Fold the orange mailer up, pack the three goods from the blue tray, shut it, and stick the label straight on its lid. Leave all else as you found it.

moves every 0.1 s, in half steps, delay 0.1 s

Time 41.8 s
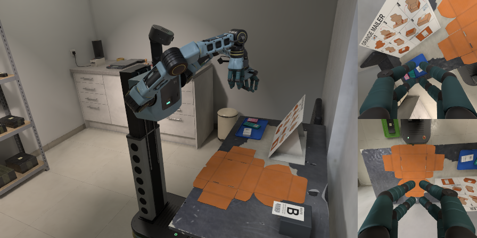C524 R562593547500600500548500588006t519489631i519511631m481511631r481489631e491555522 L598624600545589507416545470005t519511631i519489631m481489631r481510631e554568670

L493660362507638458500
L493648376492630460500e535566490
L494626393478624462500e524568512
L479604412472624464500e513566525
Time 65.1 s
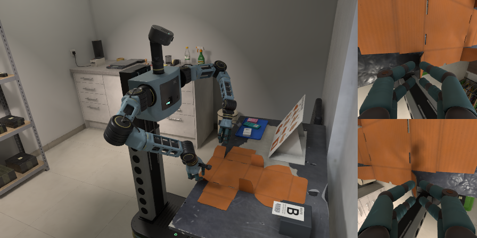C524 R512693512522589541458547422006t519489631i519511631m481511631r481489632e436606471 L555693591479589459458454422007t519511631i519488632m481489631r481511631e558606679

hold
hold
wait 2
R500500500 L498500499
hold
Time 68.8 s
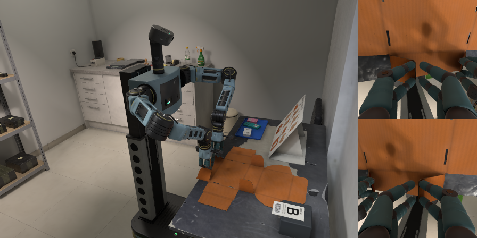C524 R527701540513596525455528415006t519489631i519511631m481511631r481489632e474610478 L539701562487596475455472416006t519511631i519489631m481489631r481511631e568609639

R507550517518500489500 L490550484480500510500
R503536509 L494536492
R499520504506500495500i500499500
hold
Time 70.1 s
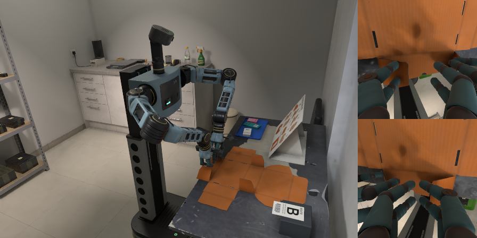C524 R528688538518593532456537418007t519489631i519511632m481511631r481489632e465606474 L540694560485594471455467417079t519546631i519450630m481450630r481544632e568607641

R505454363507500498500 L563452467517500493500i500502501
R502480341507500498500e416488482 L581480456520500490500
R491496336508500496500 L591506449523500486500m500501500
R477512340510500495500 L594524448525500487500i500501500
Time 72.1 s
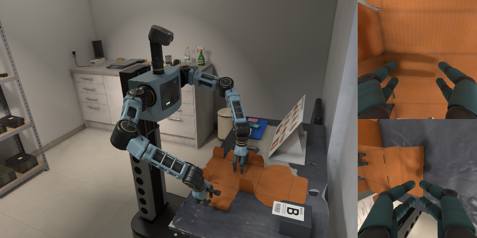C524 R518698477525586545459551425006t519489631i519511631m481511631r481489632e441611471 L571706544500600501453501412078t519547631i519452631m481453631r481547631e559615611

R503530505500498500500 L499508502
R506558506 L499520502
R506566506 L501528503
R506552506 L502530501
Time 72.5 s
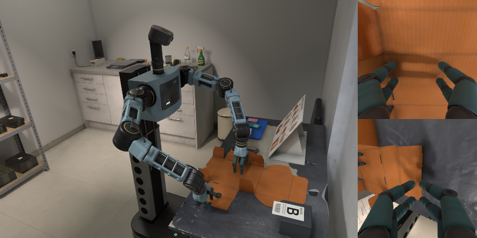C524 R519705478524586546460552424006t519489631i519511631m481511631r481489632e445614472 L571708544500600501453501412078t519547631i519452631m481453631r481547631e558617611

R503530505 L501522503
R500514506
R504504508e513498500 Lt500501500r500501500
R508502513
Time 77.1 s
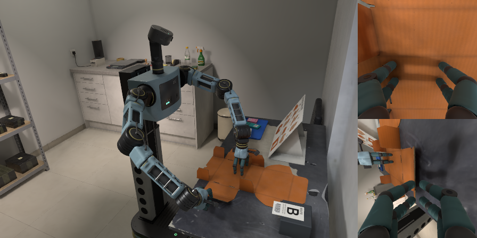C524 R518699476537562569471579446008t519488631i519512631m481512631r481488632e447620473 L571709544500600500452500412079t518547631i519452631m481453631r481547631e558618610

R518510535t500495500
R525516548 Lm500498500r500509499
R527520555 Li500502500
R531524560 Lm500499500r500503500
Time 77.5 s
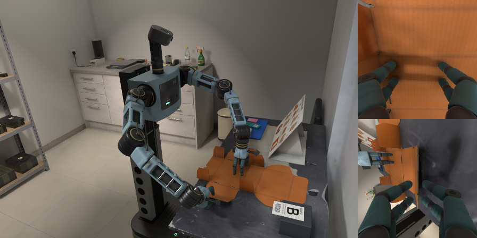C524 R522701483537562569471579446017t519483631i519517631m481516631r481484632e448621473 L571710544501600500453501412079t518547630i519452631m481452631r481554631e558618610

R533524563 Lt500501501i500503500r500497500
R531498560510500495500 Lr500495500
R528466553515500492500 Lr500494500
R525438548508500496500e490470491 Lr500495500
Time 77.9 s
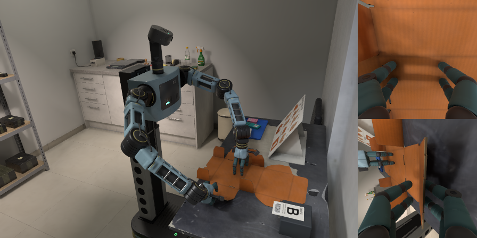C524 R527702492538558572473581449018t519483631i519517631m481517631r481484632e450623474 L571710544501600500453500412078t518547631i519453631m481452631r481551631e558618610

R525426548489500507500
R528428553467500517500 Lt501502501
R530436558454500525500 Lm500500501
R533446561445500529500i500498499m500499499 Lm500501501
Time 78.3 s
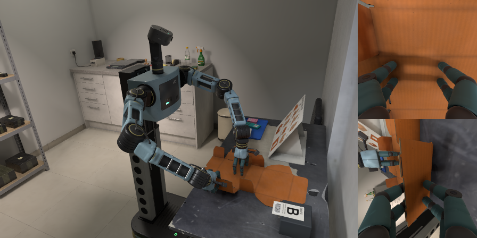C524 R531691500534569564467572439019t519483631i519518631m481518632r481484632e448612471 L571709544501600499453500412077t518547631i519453631m481452631r481548631e558618610

R533458561442500530500r500500499 Lt501503500
R533468561440500531500m500498499r500500499 Li500500501
R533476561440500531500 Li500499500
R533484561440500531500e625438541
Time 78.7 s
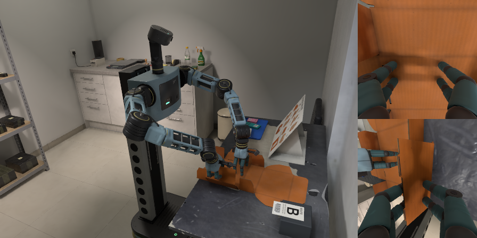C524 R536686509520591538457542420018t519483631i519517631m481517631r481483631e460600472 L571709544501600500452500412077t519547631i519454631m481452631r481548631e558618610

R535492563440500531500i500498500e635452557
R536498566440500531500m500498500 Li500498500
R538504566440500531500
R536512566440500531500 Lt500503500i500499500
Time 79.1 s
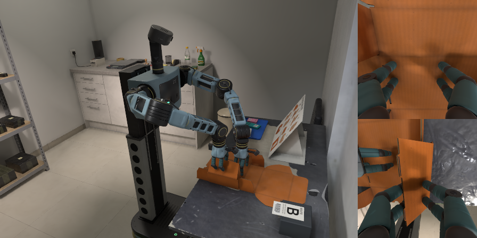C524 R541685519502600506453506412018t519483631i519517631m481517631r481483631e482593483 L571709544501600500452500412078t519547631i519453631m481452631r481548631e558618610

R533516561442500530500
R523514547457500522500
R514508528
Lt501503500
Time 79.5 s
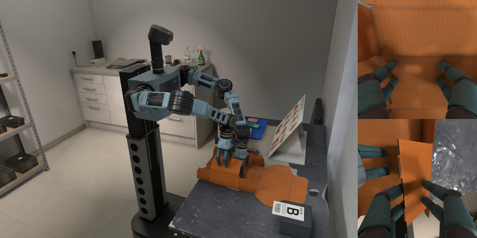C524 R545687526488597479454476415017t519483631i519516631m481516631r481483631e499593499 L571709544500600500453500412079t518548631i519452631m481453631r481548631e558618610

hold
hold
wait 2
Rm500500501 Lm500499500
Rm500501500
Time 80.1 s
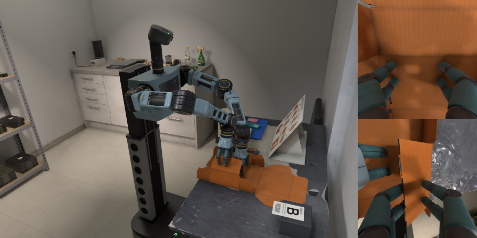C524 R545687526488597479454476415017t519483631i519516631m481517631r481483631e499593500 L571709544501600500452500412079t519548631i519452631m481453631r481548631e558618610

R499502497
Lt500502500
hold
R500500500
hold
Ri500500499
R492494485513500493500t500492500i500510500m500508500r500491500 Li500501500
R478480455533500483500i500512499
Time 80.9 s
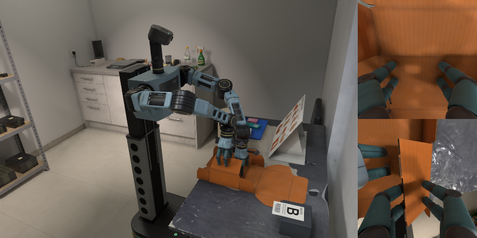C524 R545687526489597480454477414020t519482631i519518631m481518631r481482631e498593499 L571709544501600500453500412079t518548631i519452631m481453631r481548631e558618610

R462464427551500472500t500493500i500512500m500507500
R451454409561500467500i500506500m500505500 Lm500498501
R438450416551500466500i500500501
R421454438530498463500m500501500 Lr500499501
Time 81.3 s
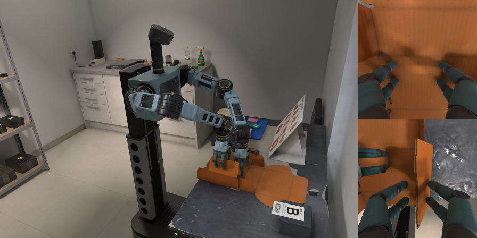C524 R539681515503600505453506412037t519475631i519528631m481526631r481475631e474591478 L571709544501600500453500412079t518548631i519453631m481453631r481548631e558618610

R405472483497500461500i500497500m500499500e341522446
R396498537467502458500e387534467
R404530579448506459500e476548490
R427558605441510461500 L501514504500500500500
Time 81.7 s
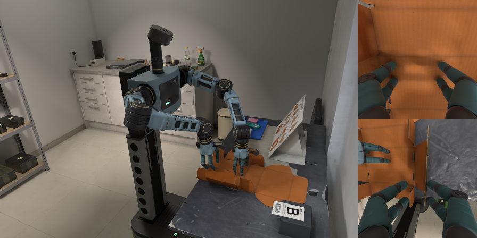C524 R522679515527596498455511411035t519475631i519526631m481526631r481474631e453596471 L571709544500600500453500412078t519547631i519453631m481452631r481548631e558618610

R454560599452510466500
R480540569
Lr500499500
Li500499500m500500501
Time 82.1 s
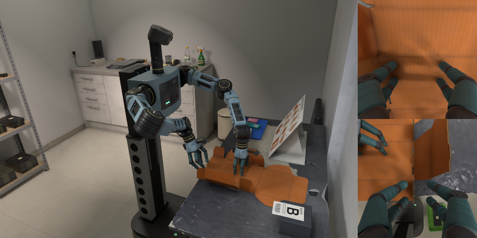C524 R517686526540589477452499412035t519475631i519526631m481526631r481474631e469604475 L571709544500600500453500412079t519548631i519453631m481452631r481548631e557618610

L499514504m500500501
Lm500500501
Lt501501500m500501500
hold
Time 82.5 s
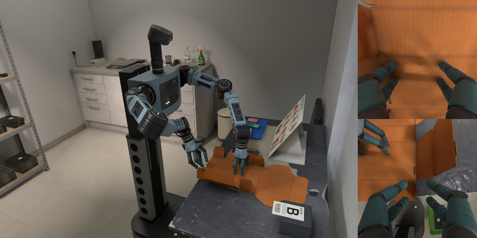C524 R516686527540589477452499412035t519475631i519525631m481526631r481474631e469605476 L571709544500600500453500412079t519548631i519453631m481452631r481548631e558618610

hold
R501522503498500499500t500505500i500495500m500495500r500505500 Lr500498500
R501544504
R502562507t500505500m500495500
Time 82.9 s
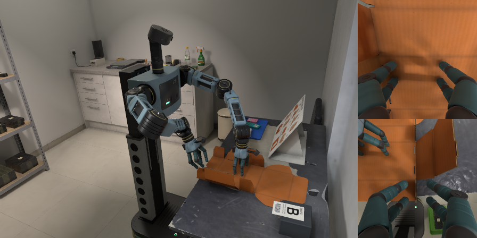C524 R517688527541588477452499412031t519477631i519524631m481524631r481476631e470606476 L571709544500600500453500412080t519548631i519452631m481452631r481548631e558618610

R501568509499500502500t500505500i500495500m500495500r500504500 Lt500500499
R502568507499502502500t500505500i500495500m500495500r500504500 Lt499500500
R502566507t500505500m500495500r500504500e524536518 Lt500499500
R500546506t500505500i500495500m500495500r500504500 Lr500498501
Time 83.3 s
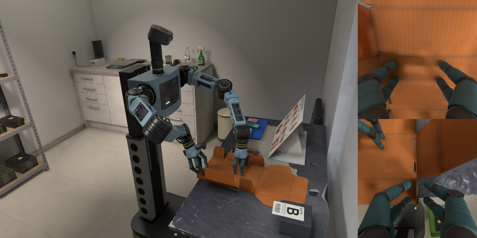C524 R517699528540589476452498412019t519483631i519518631m481518631r481481631e474613479 L571710544500600500453500412080t519548631i519452631m481452631r481548631e558618610

R501526504t500505500i500496500m500495500r500504500
Rt500505500i500496500m500495500r500504500 Li500501501
Rt500505500i500495500m500495500r500504500
Rt500505500m500495500r500504500 Lt500499501r500497501
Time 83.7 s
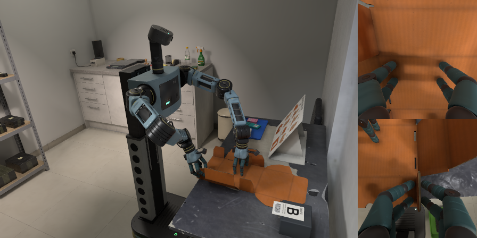C524 R517703528540589476452498413008t519489631i519513631m481513631r481485631e475615480 L571710544500600500453500412080t519548631i519452631m481452631r481548631e558618610

R500498500499500502500t500505500i500496500m500495500r500504500 Lm500502501
R505494497507500513500t500505500i500495500m500495500r500504500
R513490493513500525500t500501500m500499500r500499500
R518486491520500536500t500507497i500491496m500490495r500508497
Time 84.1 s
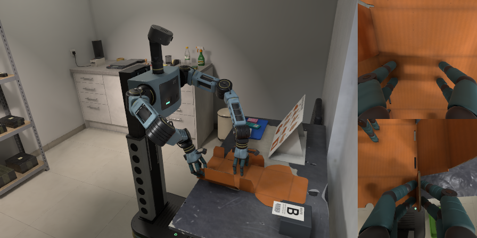C524 R517703528537590477452498412000t519493632i519510631m481509632r481490631e475613479 L571709544501600500453500412079t519548631i519452631m481452631r481548631e558618610

R522484490523500541500t500519488i500474483m500472482r500526485 Lt499499500
R524484489522500543500t500529479i500461468m500460467r500539470
R526484489522500543500t500531477i500459464m500459463r500538467
R526486489522500543500t500529478m500459463r500537468 Lm500503500
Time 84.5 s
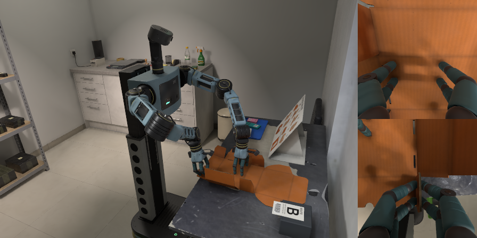C524 R519701526515598488452497412000t518495630i519508630m481507631r481494629e476607479 L571709544501600500453500412079t518548631i519452631m481452631r481548631e558618610

R526486489525500541500 Lt500499500
R526488489525500541500
R528490490525500541500t500528479
R528494490522500543500
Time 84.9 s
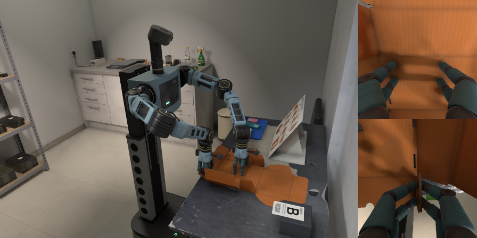C524 R523700524489599503453498412000t518496630i519508630m481506631r481494629e479607480 L571709544501600500453500412079t518548631i519452631m481452631r481548631e558618610

R528496490522500543500 Li500502500m500503501
R528498490522502543500
R528500490522502543500
R528502490523502541500
